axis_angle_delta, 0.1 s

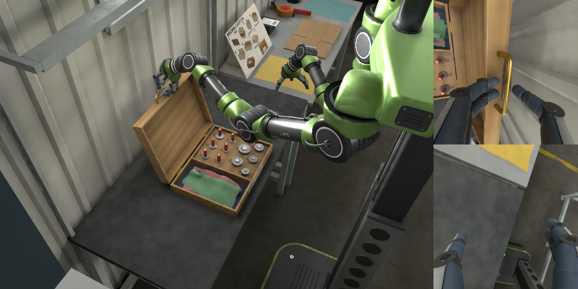R 415 -575 170, -8 -28 -96, -90 -39 19, 126, tips 0 -75 146, 12 74 146, -12 74 146. L 822 -75 368, 41 0 -91, 91 0 41, 21, tips 0 20 146, 12 -18 147, -12 -18 147. Base. Camera 64 947 1357, 31 -62 -73, -89 -45 0

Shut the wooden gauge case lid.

right position: 0.0 0.0 0.0; thumb: 0.0 0.0 0.0; index: 0.0 0.0 0.0; middle: 0.0 0.0 0.0
left position: 0.2 0.0 -0.2; gripper: 2.1; thumb: 0.0 0.0 0.0; index: 0.0 0.0 0.0; middle: 0.0 0.0 0.0
base: 0.0 0.0 0.0
